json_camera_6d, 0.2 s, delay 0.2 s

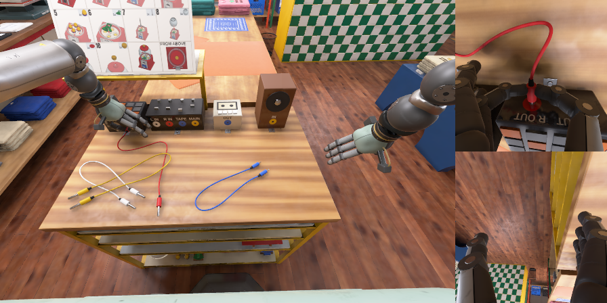R 405 6 599, 11 37 92, -99 8 9, 126, tips 0 -75 145, 23 74 147, 0 74 147, -23 74 147. L -390 -82 731, 15 55 82, -98 1 17, 7, tips 0 13 129, 23 -77 145, 0 -11 130, -23 -77 145. Base. Camera 543, 0 -64 -77
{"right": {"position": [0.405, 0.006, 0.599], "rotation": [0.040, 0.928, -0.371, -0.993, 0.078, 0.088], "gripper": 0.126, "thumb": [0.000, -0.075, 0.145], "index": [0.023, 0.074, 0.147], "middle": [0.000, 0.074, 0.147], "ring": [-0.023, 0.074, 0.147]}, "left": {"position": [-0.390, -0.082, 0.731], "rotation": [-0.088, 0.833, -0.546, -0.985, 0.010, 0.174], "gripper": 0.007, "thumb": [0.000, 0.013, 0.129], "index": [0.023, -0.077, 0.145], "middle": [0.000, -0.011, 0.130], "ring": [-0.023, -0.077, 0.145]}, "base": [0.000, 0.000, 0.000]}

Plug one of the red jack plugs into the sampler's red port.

{"right": {"position": [0.406, 0.005, 0.601], "rotation": [0.040, 0.927, -0.374, -0.993, 0.079, 0.088], "gripper": 0.126, "thumb": [0.000, -0.075, 0.145], "index": [0.023, 0.074, 0.147], "middle": [0.000, 0.074, 0.147], "ring": [-0.023, 0.074, 0.147]}, "left": {"position": [-0.389, -0.097, 0.741], "rotation": [-0.104, 0.841, -0.532, -0.983, -0.006, 0.184], "gripper": 0.000, "thumb": [0.000, -0.006, 0.115], "index": [0.023, -0.078, 0.145], "middle": [0.000, 0.017, 0.107], "ring": [-0.023, -0.078, 0.145]}, "base": [0.000, 0.000, 0.000]}
